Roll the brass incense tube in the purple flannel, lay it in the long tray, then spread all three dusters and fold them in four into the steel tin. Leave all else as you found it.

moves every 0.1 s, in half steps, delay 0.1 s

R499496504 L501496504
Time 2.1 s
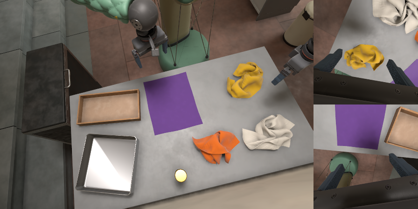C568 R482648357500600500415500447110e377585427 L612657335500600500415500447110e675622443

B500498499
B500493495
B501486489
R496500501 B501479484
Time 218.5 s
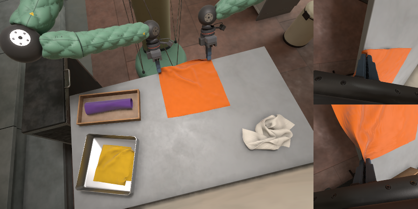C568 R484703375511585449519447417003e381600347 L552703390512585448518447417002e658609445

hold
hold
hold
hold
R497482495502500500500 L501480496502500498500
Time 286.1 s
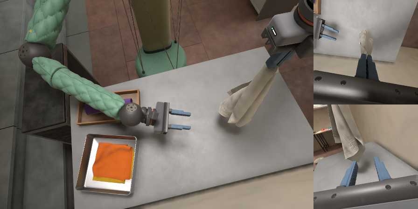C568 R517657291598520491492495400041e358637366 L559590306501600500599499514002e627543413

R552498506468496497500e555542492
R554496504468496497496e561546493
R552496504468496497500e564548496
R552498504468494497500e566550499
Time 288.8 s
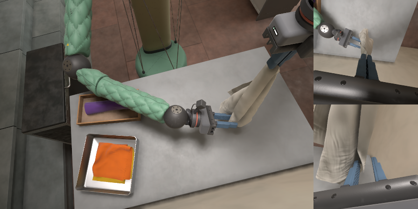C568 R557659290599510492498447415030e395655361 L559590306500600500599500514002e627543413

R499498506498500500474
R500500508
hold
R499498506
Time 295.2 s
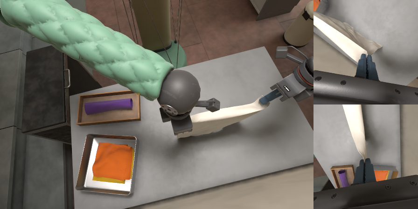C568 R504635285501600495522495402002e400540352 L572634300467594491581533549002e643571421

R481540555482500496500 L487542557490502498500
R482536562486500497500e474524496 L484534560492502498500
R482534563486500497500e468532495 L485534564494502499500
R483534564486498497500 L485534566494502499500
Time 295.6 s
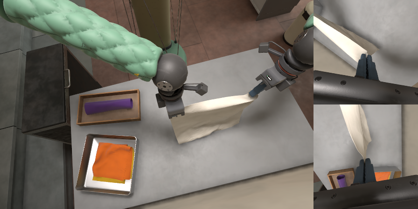C568 R501644297504598483521482404002e393539354 L570644312469594485582535545002e649575428

R482534563488500497500 L485534566494502499500
R483536564490500498500e479532493 L485534564496502499500e514514522
R483538564490500498500e476548488 L485538564496502499500
R484538562490500498500 L484536562496502499500
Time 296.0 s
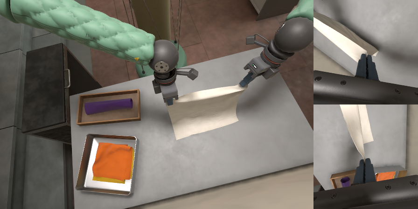C568 R498652310506596474521474406002e385542355 L567652326469593482583535542002e655578437

R484538560492500498500 L484538560496502499500
R484542560492500498500 L486540560
R485540558492500498500 L487538559496502499500
R485542558492500498500 L484540560497502497500
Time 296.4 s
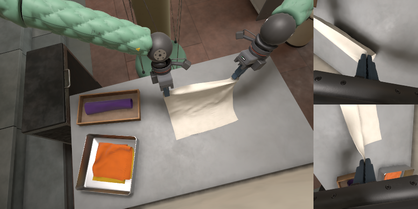C568 R495661322507595468520467408002e381547354 L564661338470593480584536541002e659581444

R485542558492500498500e487560485 L485542558497502497500e503518513
R483544556492500498500e485570484 L485544556e506518512
R481548555492500498500e495560487 L485546556498502500500e507522514
R485548556492500498500e507544487 L487548557496502499500e507524514
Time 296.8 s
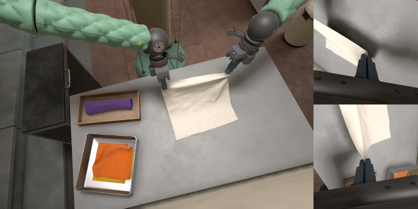C568 R492670334508592463520462410002e378556352 L561670350471593478585536539002e662584449

R487548557494500499500e513542487 L490546555496502499500
R487546557494500499500 L487544557496502499500
R485546556492500498500 L485546556
R485548556492500498500 L485548556496502499500
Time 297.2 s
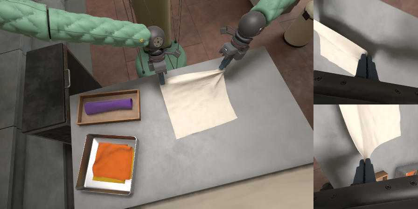C568 R490681345509591459519458412002e379564350 L559681361471593476586536536002e664588454

R485546556492500498500e500570490 L485546556496502499500
R485548556494500499500e491590494 L485546556496502499500e500522508
R485546556494500499500e497584495 L488546555497502497500e501522506
R485546556492500498500e508570494 L485544556
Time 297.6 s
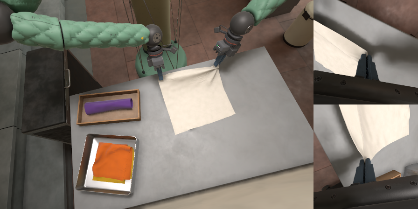C568 R487691357510588454519453414002e378578348 L557691373471592474587537534002e665594459

R485544558492500498500e514558493 L486544560498502500500
R484542560494500499500e513560497 L486540560496504499500e499520506
R488536555496500499500e497574503 L488534555496504499500e500526510
R488528544496500499500e486578509 L488524544498504498500
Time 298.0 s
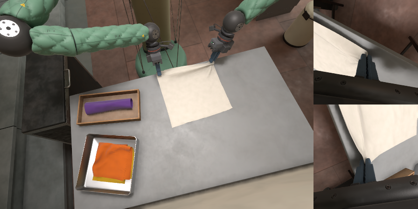C568 R485700369511586450519449416002e380592347 L554701385472592472588536531002e666599463

R488522534 L490520535
R492512525 L490512524498502500500
R495506513498500500500 L495506513
hold
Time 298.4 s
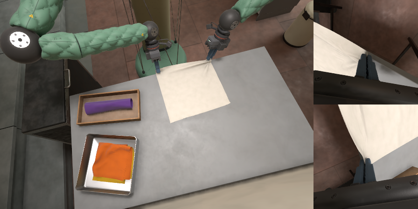C568 R483705375511585449518448417002e378603349 L552705391472592472588536530002e667603465

hold
hold
hold
R498498500500500500510 L498494502500500500510
R500498502500500500524 L500494502500500500522
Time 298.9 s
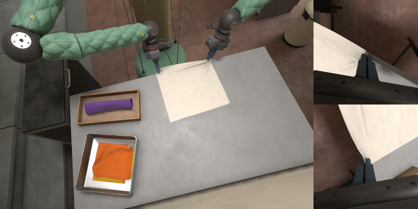C568 R483705375511585448518447417002e378604349 L553705391472592472588536530002e667603466

R499496504 L502492502
R497496505500500500516 L501488504
R496492509 L501482504
R495486515 L503474505498502498504
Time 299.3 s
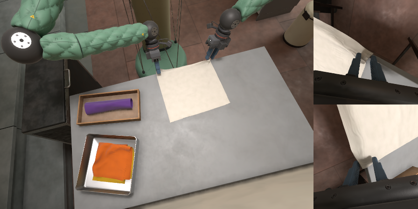C568 R483705376511585449518447417032e378604349 L553704391472592472588536530024e667602467

R494474519 L505466507496512489500
R493470521 L504462509496522483500
R495478515 L501472506496522483500e493478476
R496490507 L497484503497520487500
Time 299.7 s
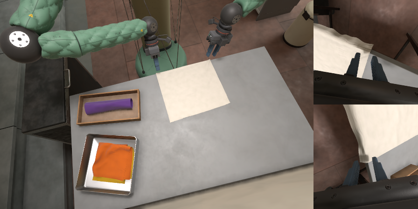C568 R482700379511585449518447417032e378603349 L554698393475593472593531522028e668599468

R497494503 L495490503495524487500
L497492503495528485503
R499494504 L497490505494530482500
R499494504 L495490505494530482500e491488469
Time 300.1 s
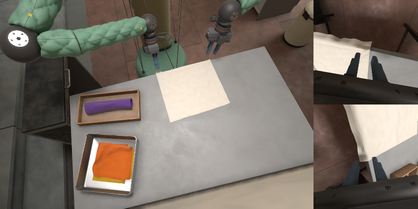C568 R482699380511585449518447417032e378602349 L554695393480594473598522504031e667596465

R497494505 L495492505494530482500e489486467
L495494505494532482500e491486469
R497494503 L495494503494532482500
L497496503494530482500
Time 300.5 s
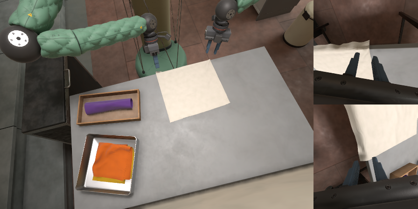C568 R482698380511585449518447417032e378602349 L554694394486595472598508481031e665594460

R499494506 L497496505496530483500
L495496505496532483503
R497494503 L495498503496532483500
R497496503 L495498505498532483500e489500475
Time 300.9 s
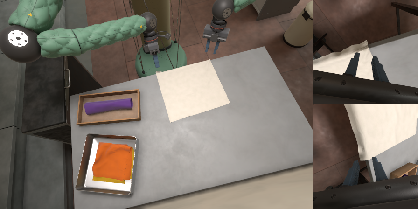C568 R482698381511585449518447417032e378602348 L553694394492595471591495459031e664592455

R497494505 L495498505498530483500e492512482
L495498505496530483500e493520486
R499494504 L497500503496532483500
R499494504 L497498503496532483500
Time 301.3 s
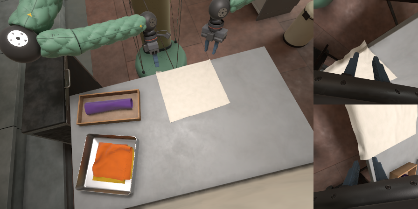C568 R482697382511585449518447417032e378602348 L553694395497595470578484440034e663594452

R497496505 L497498503497528485500
R495496503e500492500 L495498503497524487500e493508486
R497496503 L498498502498518489500e497516495
L497500503498512491500
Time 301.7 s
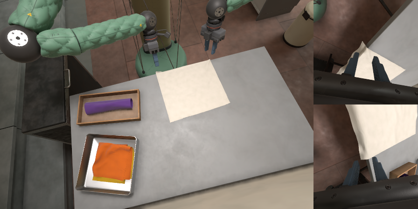C568 R481697382511585449518447417032e378601348 L552694395501595468562474426034e662594449

L498498502499506496500e499508496
L498496502
hold
R498498502
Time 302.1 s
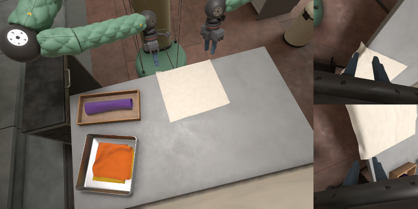C568 R482696382511585449518447417032e379601348 L552694395503594467556471422034e661596450

L498498502
hold
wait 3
L502496480502504498500
L506494456505508495500
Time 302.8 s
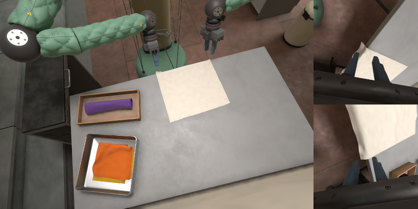C568 R482696382511585449518447417032e379601348 L552694395503595467556472422034e661596450

L512492429508512494500
L516492413510516492500e475464447
L517492405512518491500
L517492407510518490500
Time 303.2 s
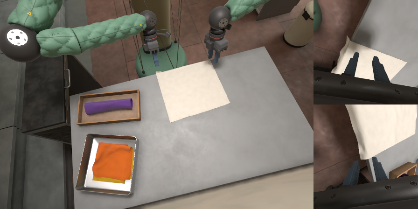C568 R482696382511585449518447417032e379601348 L555694379504596473547474416034e659591443

L519494408510518490500e464478441
L519496408510516492500e464474441
L517500407511514496500
L517506405512512501500
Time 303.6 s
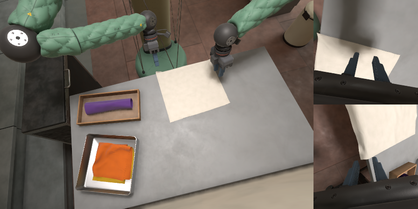C568 R482696382511585449518447417032e379601348 L560693359507598481535479409034e652584432

L516516409514512503500
L516524413512512503500e464514449
L513530425510512502500e462516448
L509530443508510502500
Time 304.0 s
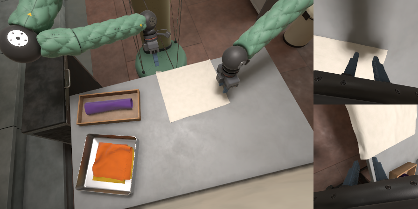C568 R482697382511585449518447417032e379601348 L564698340504599490527489404034e646585422

L506528462506508501500
L503528478
L500518490500502500500
L498510498
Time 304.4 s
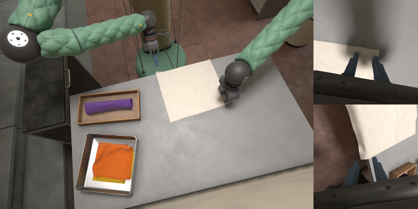C568 R481696382511585449518447417032e379601348 L565705332502600494522493403034e641588416

hold
L500502502
hold
hold
L498500498
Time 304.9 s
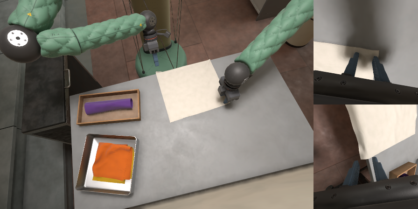C568 R481696382511585449518447417032e379601348 L565706332502600494522493403034e641589416

L499500494
L500500490
L503500486
L504500484
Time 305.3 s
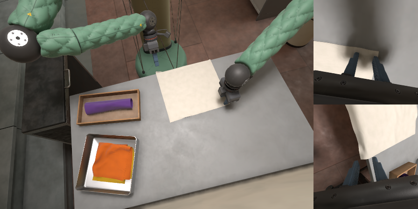C568 R481696382511585449518447417032e379601348 L565706330502600494522493403034e640589415

L504500484
L503500486
L503500488
L502500490
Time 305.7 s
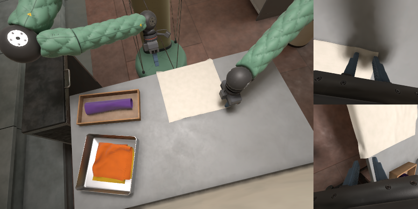C568 R481696382511585449518447417032e379601348 L566706327502600494522494403034e639590414

L502500492
hold
hold
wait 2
L498480508498500500500
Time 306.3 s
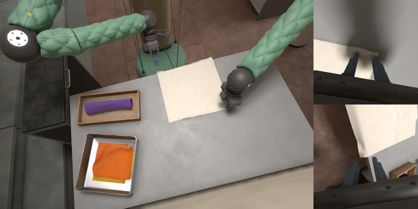C568 R481696382511585449518447417032e379601348 L566706326502600494522494403034e639590413

Re496500501 L496462518496500499500e505482507
L490448545492500498500e519470523
L485448575488500497500
L484460591486500497500
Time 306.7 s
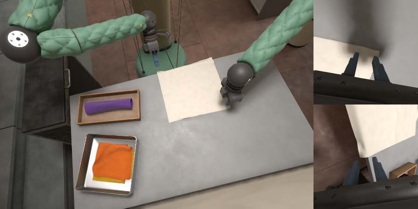C568 R482697382511585449518448417032e379601348 L566700330503600491522491403034e642586417

L485478595486500497500
L482490596486500497500e528500539
L481496594486500497500
L481496594486500497500
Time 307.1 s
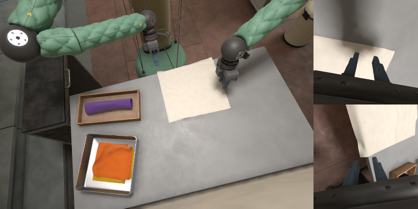C568 R481696382511585449518447417032e379601348 L562694349505598481521480404034e650583428

L481496594486500497500
L480496596486500497500e521516533
L481498594486500497500e516520528
L480504590486500497500e514526522
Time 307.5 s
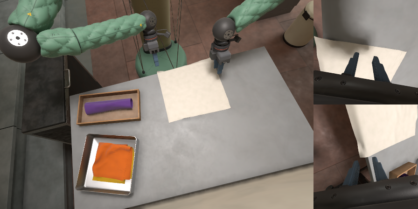C568 R482696382511585449518447417032e379601348 L559694369507595470521470407034e655586437

L480514588486500497500e511540523
L482526578487500495500e512570527
L485528566487500495500e512576529
L488528553490500498500e502556517
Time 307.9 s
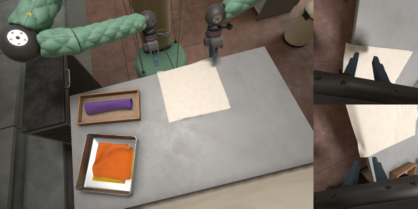C568 R481696382511585449518447417032e379601348 L555697387509591461520460411034e659595444

L492518533494500499500
L494510519
L496502507498500500500
hold
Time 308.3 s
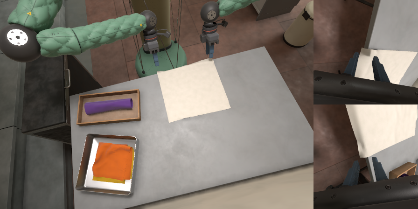C568 R482696382511585449518447417032e379601348 L554702395511589456519455413034e660603447

hold
hold
hold
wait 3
R509520486498500500528 L504508491492500498514
